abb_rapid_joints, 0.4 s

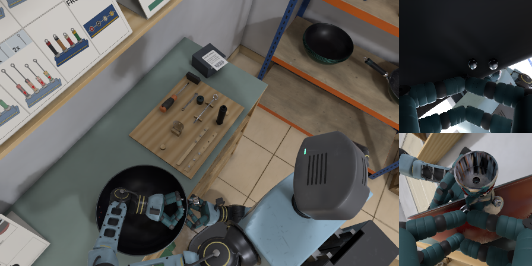R joints -29 -6 -42 88 139 -39 -54, 262 193 62, 53 79 32, 84 -44 -32, 0, tips 19 -7 109, 19 9 109, -19 2 108, -19 -8 119. L joints 68 69 -106 101 -28 87 -67, 253 189 96, -66 -73 -19, 54 -63 55, 0, tips 19 6 109, 19 -7 110, -19 -5 108, -19 5 108. Torso joints 726. Base. Camera 105 348 1090, 32 -34 -88, -60 -80 9
T_ROB_R: MoveAbsJ [-29.2,-6.1,-42.1,87.8,139.0,-39.3,-54.4], vmax, fine, tool0;
T_ROB_R: g_MoveTo 0.0;
T_ROB_R: Set_thumb [18.6,-6.5,108.8];
T_ROB_R: Set_index [18.6,8.8,109.5];
T_ROB_R: Set_middle [-18.6,1.6,108.3];
T_ROB_R: Set_ring [-18.6,-8.4,119.1];
T_ROB_L: MoveAbsJ [68.5,68.7,-105.6,100.8,-28.0,87.3,-67.1], vmax, fine, tool0;
T_ROB_L: g_MoveTo 0.0;
T_ROB_L: Set_thumb [18.6,6.2,109.3];
T_ROB_L: Set_index [18.6,-7.4,109.6];
T_ROB_L: Set_middle [-18.6,-4.8,108.0];
T_ROB_L: Set_ring [-18.6,5.3,107.9];
Set_torso [725.8];
Set_base [0.0,0.0,0.0];

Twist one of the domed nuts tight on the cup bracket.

T_ROB_R: MoveAbsJ [-29.1,-6.2,-42.1,87.6,139.0,-39.5,-54.4], vmax, fine, tool0;
T_ROB_R: Set_thumb [18.6,-4.0,107.5];
T_ROB_R: Set_index [18.6,5.5,107.3];
T_ROB_R: Set_middle [-18.6,-0.4,107.0];
T_ROB_R: Set_ring [-18.6,-7.0,118.7];
T_ROB_L: MoveAbsJ [68.8,69.3,-100.1,106.3,-44.1,86.4,-118.5], vmax, fine, tool0;
T_ROB_L: g_MoveTo 0.2;
T_ROB_L: Set_thumb [18.6,-3.8,101.3];
T_ROB_L: Set_index [18.6,8.1,95.1];
T_ROB_L: Set_middle [-18.6,7.6,97.5];
T_ROB_L: Set_ring [-18.6,-6.6,97.4];
Set_base [0.0,-0.1,0.0];
